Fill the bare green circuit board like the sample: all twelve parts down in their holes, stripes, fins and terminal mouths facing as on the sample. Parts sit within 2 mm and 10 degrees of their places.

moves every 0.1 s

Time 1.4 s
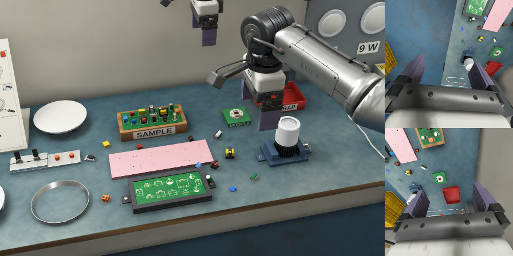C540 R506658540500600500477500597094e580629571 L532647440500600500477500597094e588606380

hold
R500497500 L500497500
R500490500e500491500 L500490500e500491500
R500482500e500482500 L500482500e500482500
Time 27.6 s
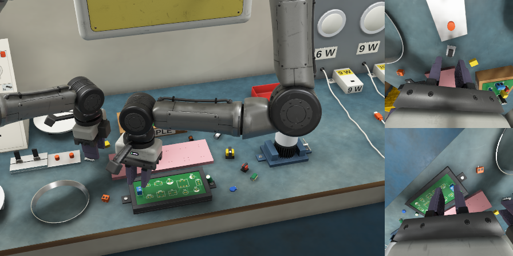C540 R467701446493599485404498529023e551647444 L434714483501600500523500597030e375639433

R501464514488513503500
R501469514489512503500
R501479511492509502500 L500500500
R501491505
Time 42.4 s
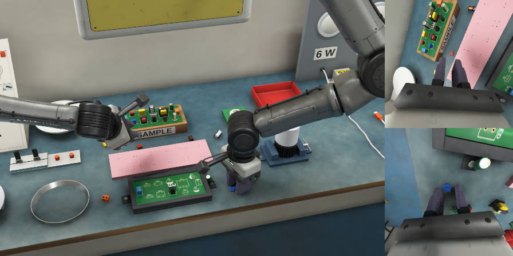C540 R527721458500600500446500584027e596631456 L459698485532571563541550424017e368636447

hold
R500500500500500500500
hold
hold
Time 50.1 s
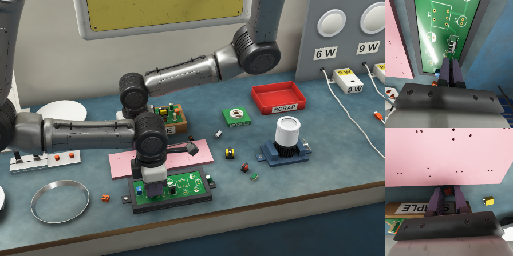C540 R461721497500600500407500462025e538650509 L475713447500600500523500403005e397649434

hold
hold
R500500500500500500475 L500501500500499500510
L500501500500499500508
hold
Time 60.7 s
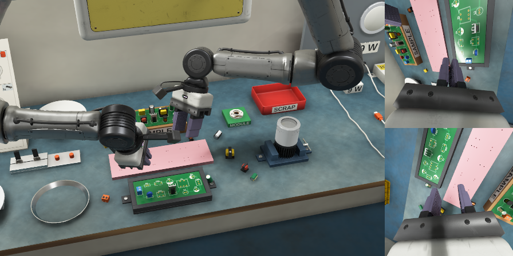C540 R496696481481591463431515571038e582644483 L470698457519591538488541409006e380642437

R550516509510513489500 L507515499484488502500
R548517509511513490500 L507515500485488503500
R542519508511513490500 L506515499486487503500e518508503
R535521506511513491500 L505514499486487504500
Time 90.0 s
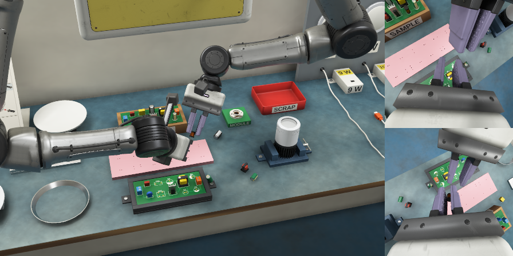C540 R499688472471576441404474513011e591635502 L490695466533573561588501452019e401643413

R499501487516495497500 L461512506495510507500e463496520
R498509476518494496500 L458522513494512508500e460498531
R495514470518494495500 L460523516494512507500e464497532
R494518468518494494500 L467519512495510506500e472495525
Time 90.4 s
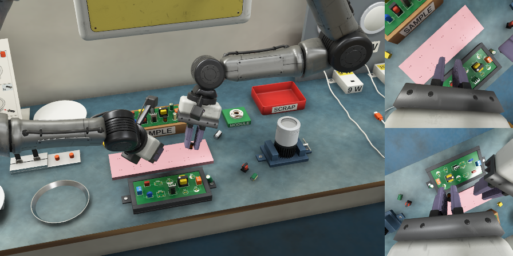C540 R497692462481590461402478499011e588640495 L473703471534581549578505438019e385641423

R494521468518493494500 L481511506e485496515
R495523469518493494500 L494504502e495499505
R496523474518493494500 L500501500500500500500
R496523479517493493500
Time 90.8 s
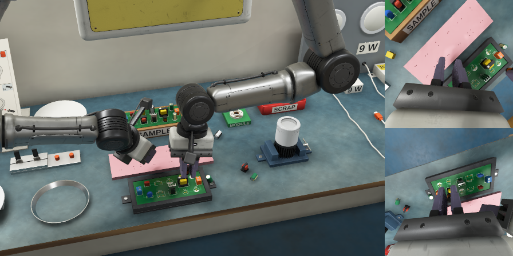C540 R495702449492598484402490484011e578646482 L470705472533582547576506435019e381640427

R497521488516494493500
R499518494514494494500
R501515498508496496500 L501500500
R501513500
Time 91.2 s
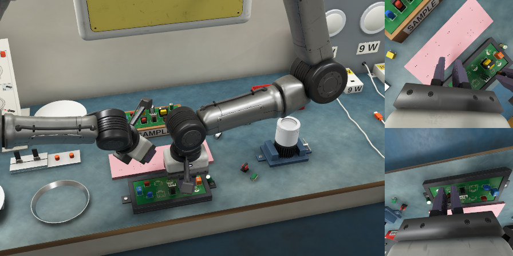C540 R495710447500600500403500477011e570650477 L470705472533582547576506435019e381640427

R501510501
R500507501
hold
R500501500
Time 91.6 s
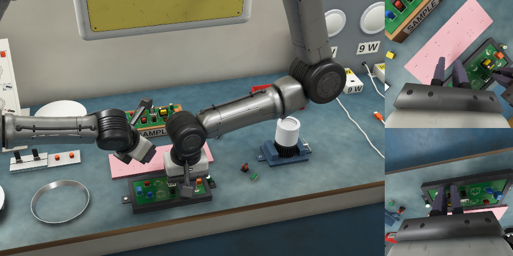C540 R495712447500600500403500477011e569650477 L470705472533582547576506436019e381640427

hold
hold
R500501499501500500500
R500502499
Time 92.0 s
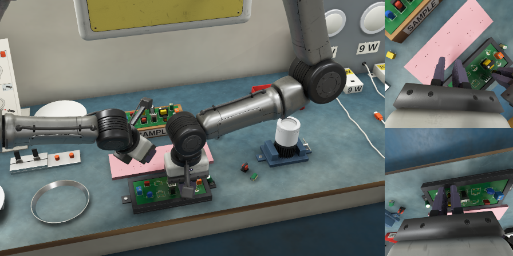C540 R495713447500600501403500477011e569650477 L470705472533582547576506436019e381640427

R500503499
R500504500
R500504501
R500505501
hold
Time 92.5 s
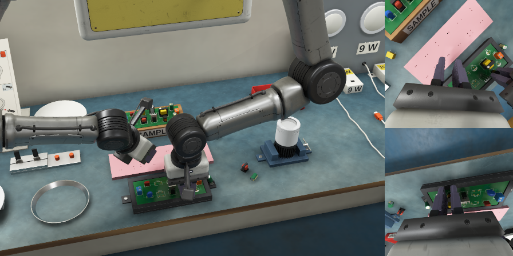C540 R495714447500600501403500477011e569650476 L470705472533582547576506436019e381640427

R500505501500500500500
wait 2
R500502501
R500499501
R500498501
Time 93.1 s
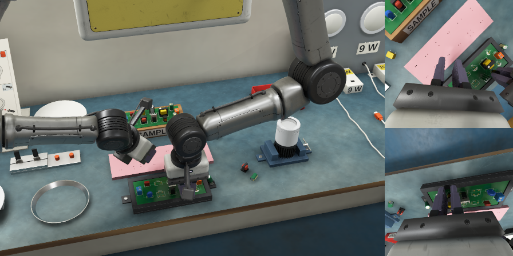C540 R495713447500600501403500477011e569650477 L470705472533582547576506436019e381640427

R500499500
R500501500
R499503500
R500504500
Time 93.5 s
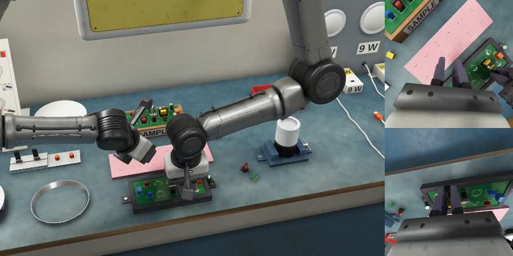C540 R495714447500600501403500477011e569650477 L470705472533582547576506436019e381640427

R500503500
R500502500
hold
hold
R500500500500500500510
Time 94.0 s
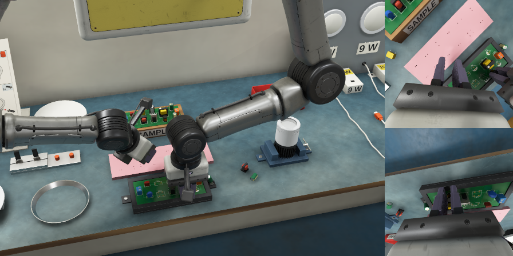C540 R495715447500600501403500477011e569650477 L470705472533582547576506436019e381640427

R500500500500500500506
hold
hold
hold
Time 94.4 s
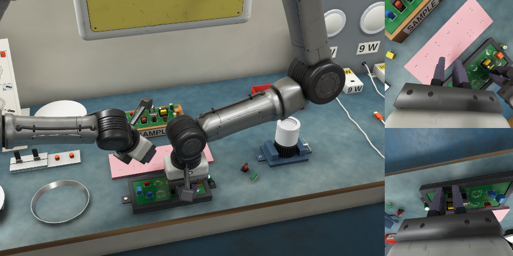C540 R495715447500600501403500477017e569650477 L470705472533582547576506436019e381640427

hold
R500498500
R500485500
R502471501 L502500499500501501500
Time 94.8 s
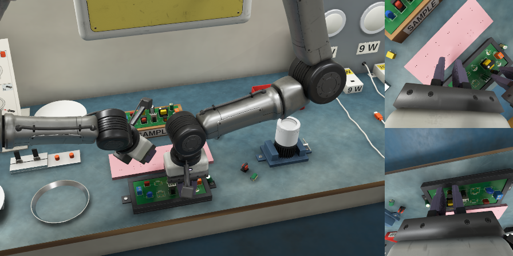C540 R495710447500600501403500477017e569650477 L470705472533582547576506435019e381640427

R511468505 L511501497499505503500
R522472510500500500503 L522501494498510505500
R536483518 L535500490497514506500
R546494524 L543498486497516506500
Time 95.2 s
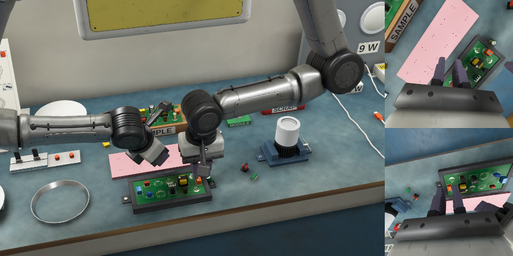C540 R506701452500600501403500477017e579646480 L481705468534586539564509424019e387644430

R551502526 L549497485497517506500e537518516
R551506526 L551497484497517506500e542517517
R550508525 L550500486497517506500e543515517
R549509524499500500500 L545505488497517505500e541512517
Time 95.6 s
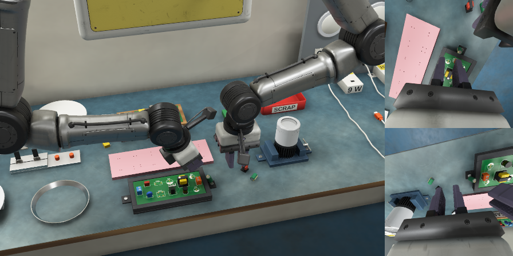C540 R528703463500600501403500477020e598633490 L502704462534590527542511410019e404651437

R545509523 L534511493498516504500e532508518
R538507519 L522514497498513503500e522505518
R522504511 L510511499498508502500
hold
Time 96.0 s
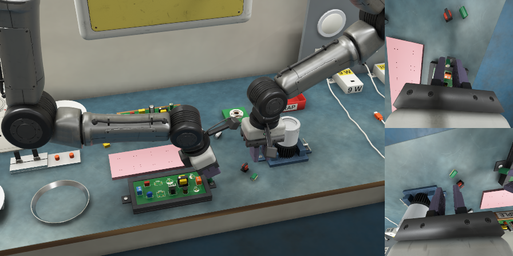C540 R541706470500600500403500477020e608621495 L511709461535592519527510404019e414654444

hold
hold
L502508501
L505516503500500499500
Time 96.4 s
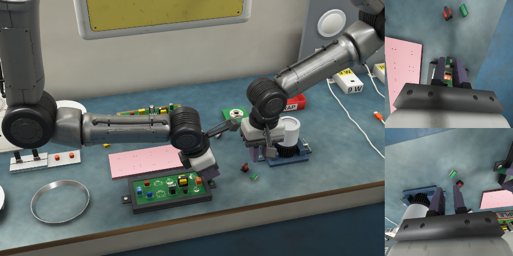C540 R540706470500600500403500477020e608621495 L511711461535592519527509404019e414654444

L505515503
L503510502
R500500500 L502506501
L502504501
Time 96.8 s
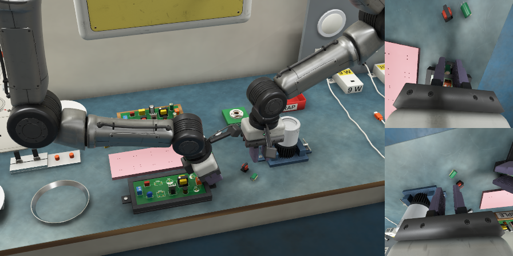C540 R540706470500600500403500477020e608621495 L512716462535592519527509404019e417654445

L501502501
hold
hold
L500500500500500500481
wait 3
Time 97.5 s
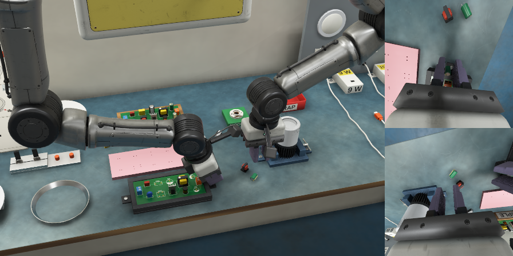C540 R541706470500600500403500477020e608621495 L513716462535592519527509404019e417654445

hold
hold
R500501500 L500498500
R500504500 L500490500
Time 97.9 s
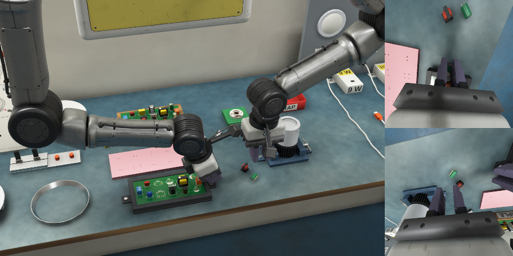C540 R541706470500600500403500477020e608621495 L513716462536592519527509404011e417654445

R500508500500503500500 L498481500500499501500
R500506500500521500500 L488478504497498504500
R499502500500540500500 L477482509494497508500
R500500500500550500500 L471493513493496510500
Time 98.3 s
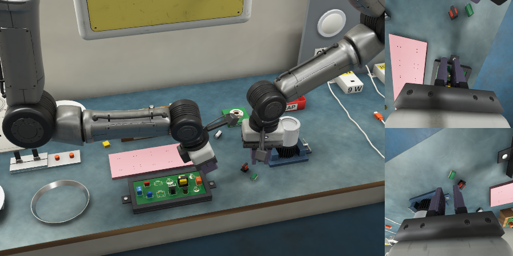C540 R541708470500600500400500498020e609622492 L509708463532593517528507404011e414654445

R500500500500553500500 L472503513493492510500
R500500500500554500500 L482505508490476508500e504500490
R500500500500554500500 L493503501487458505500e517499473
R501500499500553500500 L499501498488448505500e526497463
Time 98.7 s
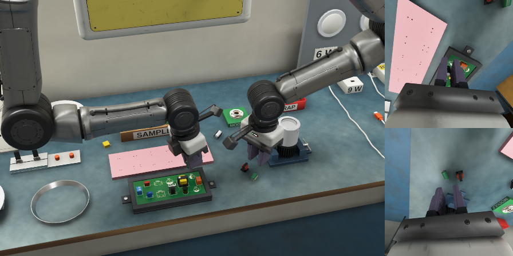C540 R540708470500600500428500569020e610621482 L499708468516598509551499414011e415654441

R501500499500553500500 L499500498490446506500
R500500500501554500500 L498500499492447507500
R500500500501554500500 L498501499494450507500
R499500500500554500500 L499506499496469505500
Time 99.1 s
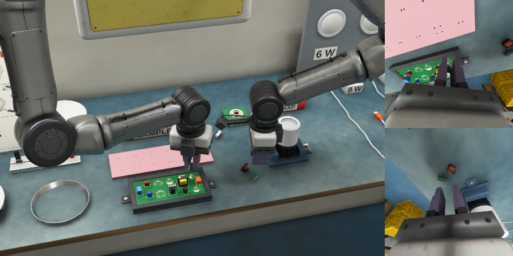C540 R541708470500600500509500600020e611620471 L499709467502600501599498486011e428651425

R500500501500553500500 L500510500499489502500
R499500501500554500500 L499510502e499502504
R500500499500553500500 L500507500
R500500499500553500500
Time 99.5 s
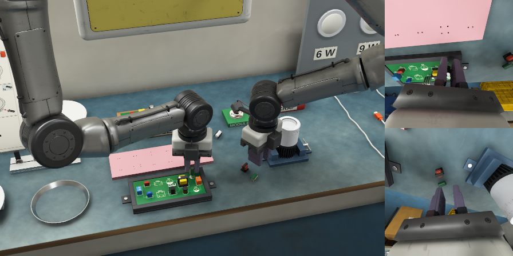C540 R541708470500600500578500563020e609619457 L498713467500600500600500496011e430651425

R500500500500554500500e489497464
R499500500501554500500
R499500500501553500500
R500500499500552500500
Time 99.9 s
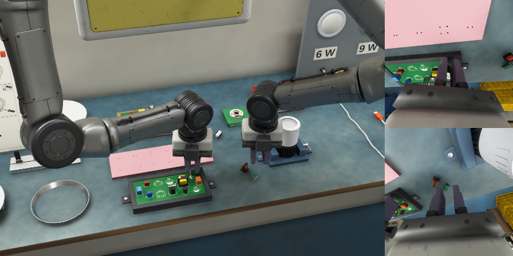C540 R540708470500600500600500498020e602617440 L499713467500600500600500495011e430651425

R500502500500547500500e475497463
R500510501500529500500
R500518500500511500500
R500514501
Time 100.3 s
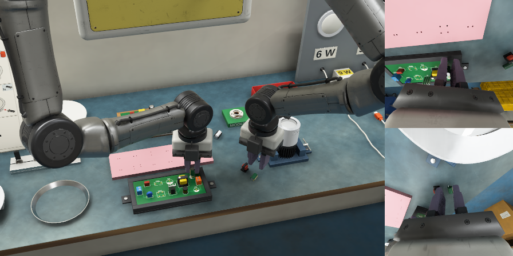C540 R541711470500600500584500446020e594618430 L499713467500600500600500495011e430651425

hold
hold
hold
R499509500 L499501499500498500500
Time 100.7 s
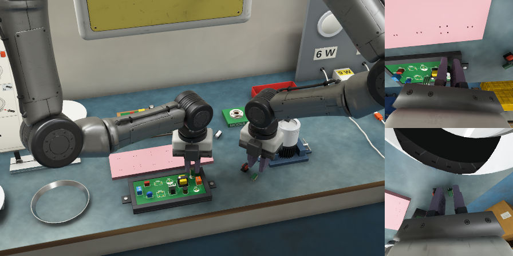C540 R541714470500600500584500445020e594619430 L499713467500600500600500496011e430651425

R499517499 L499502499500497500500
R499516499 L499503499
R500511500 L500504500
R501507501 L500504500
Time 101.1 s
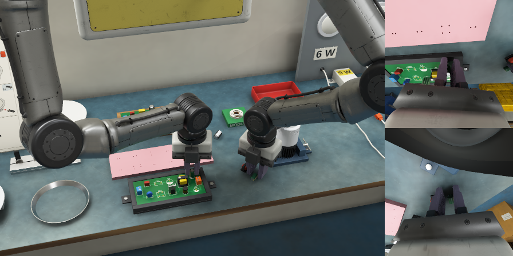C540 R540720470500600500584500445020e591622431 L498714467500600500600500498011e430650424

R501505500 L500503501
L500502500
hold
R500500500
hold
R500500500500499500480 L500501500501500500510
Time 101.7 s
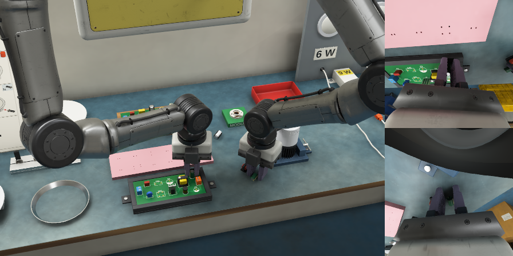C540 R541721470500600500584500445020e591623432 L498715467500600500600500498011e430650425

L500501500501500500506
hold
hold
R500500500
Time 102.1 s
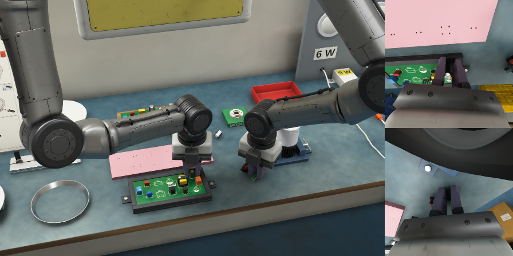C540 R541721470500600500584500446012e591623432 L498715467500600501600500498017e430650425

hold
L500498500
L500490500
L500480500500500499500
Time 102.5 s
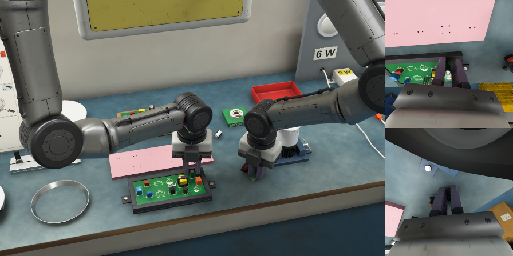C540 R540721470500600500584500446011e591623432 L498712467500600501600500498017e430650424

L499472500503504495500
L497468499507509492505
L492461497510511490500e466497492
L488457496511514490500e460497495
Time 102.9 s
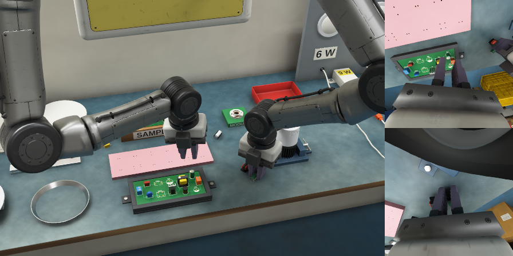C540 R541721470500600500584500446011e591623432 L496697466513599511598489485017e421649420

L491471498513529493500e460500511
L498489500516544498500e465505530
L502499502518550501500e469506541
R500498501 L502500502520551503500
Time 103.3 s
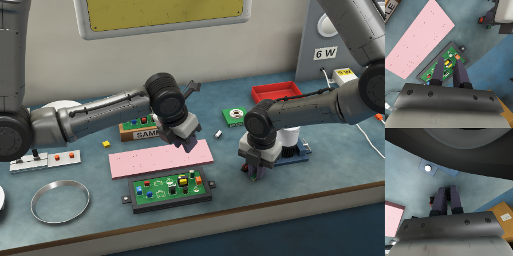C540 R541721470500600500584500446011e591623432 L495692466526594522569497428022e406650430

R500489500 L501500502521550504500
R500480500500501501500e510490498 L501500501522549506500
R497478500496503505500e514490504 L502499501524549507500
R491479501492505510500e515494510 L502499501525548507500
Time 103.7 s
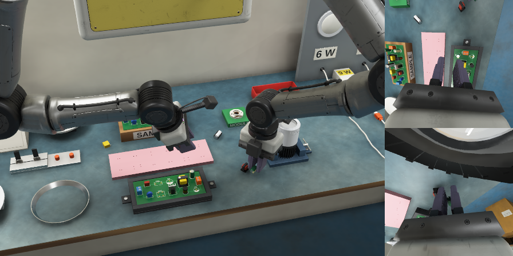C540 R540714470497600498583501444011e594619432 L496691466535589529511527404022e398651448

R480477503489507512500e512499513 L501499502527547509500
R471476505488508513500e505505513 L501499502528545510500
R463476508487507513500 L501498501529544511500
R457478509487507514500 L500499501529541511500e502493541
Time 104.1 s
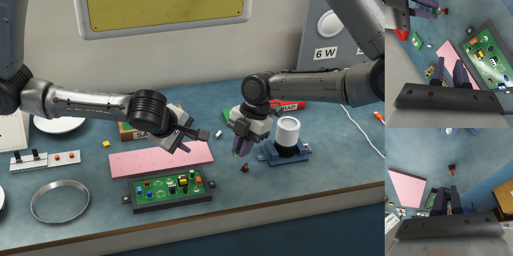C540 R529704472478596482576506435011e597621437 L496691466546581537448558438022e395649466

R453481509486507513500 L498500502525528505500
R453485508486507512500 L496501502517514498500
R454490505486506512500 L496500499508505496500
R459495501486506512500
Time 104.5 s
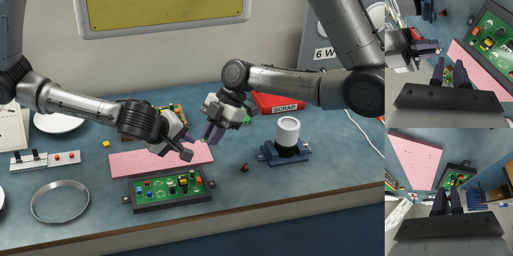C540 R508697475458584467568505427011e587631441 L495691467555571544433569472022e393647473

R468501498486506511500
R477505496487506510500 L501500500500500500500
R488504497492503506500
R496501499497501502500
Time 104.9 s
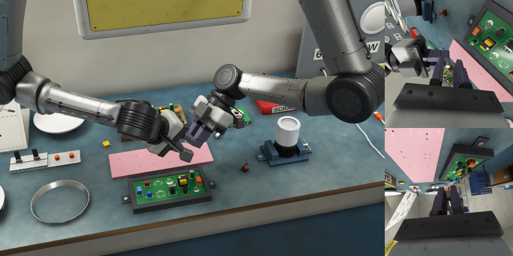C540 R498698474445571456562500422011e581636443 L495691467555571544434569472022e393647473

hold
hold
hold
hold
L502504504499499499500
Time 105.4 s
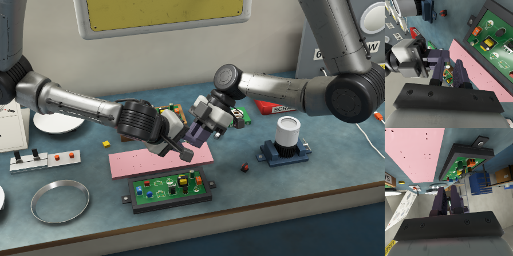C540 R498698474445571456562500422011e580637443 L495691467555571544434570472022e393647473

L504507506498498499500
L505507506499498499500
L504504503
L502503501
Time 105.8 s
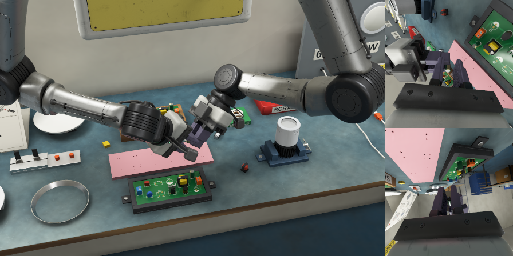C540 R498698474445571456562500422011e580636443 L497693469556570544435570470022e394647473

L501502501
L501501501
hold
L500500500500500500478
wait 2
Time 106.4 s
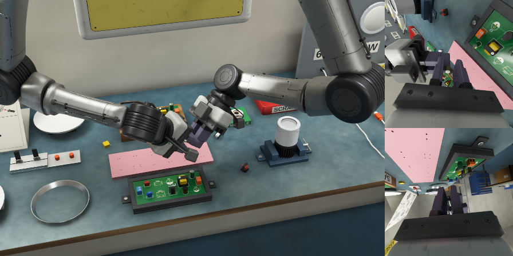C540 R498698474445571456562500422011e580636443 L497694469555570544435570470022e395647474

hold
hold
hold
R500500500500500500510
R500500500500500500508
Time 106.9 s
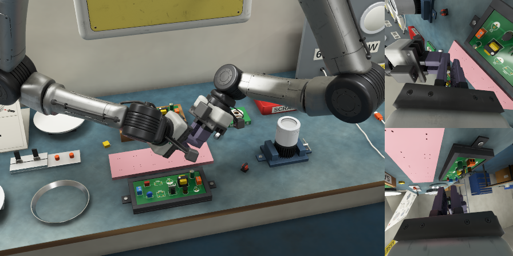C540 R498698474445571456562500422011e580636443 L497694469555570544435570470011e395647474

hold
hold
hold
hold
R501499501 L499499499
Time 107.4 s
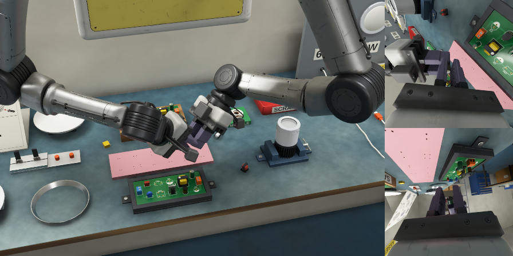C540 R498698474445571456562500422019e580636443 L497694469555570544435570470011e395647474

R506493504 L493491494
R512487508501500500500 L487483489499500501500e489497498
R513487511504498498500 L488485488497501506500
R512491513507497495509 L494491489495503511500
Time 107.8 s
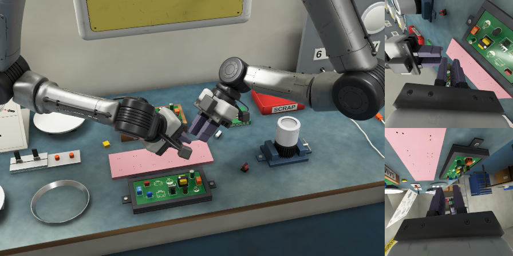C540 R502694477446573457563501422019e584635444 L493689466553573543433567469011e392647473

R513497519510496493500 L502499485493505515500
R515501524513494491500 L508507480491506517500
R517506530514493490500 L513515478491506517500
R516510533514492489500 L514520480491505516500
